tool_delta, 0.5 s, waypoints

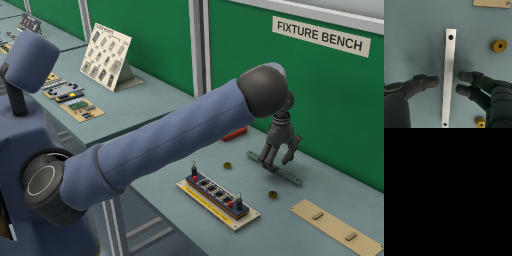R 264 892 1289, 0 100 0, -80 0 -60, 34, tips 0 -29 159, 15 28 160, -15 27 160. Base. Camera 927, -3 49 87, 100 5 0

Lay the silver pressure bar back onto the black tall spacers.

R500500525500500500499t500500500i500500500m500500500 B500500500
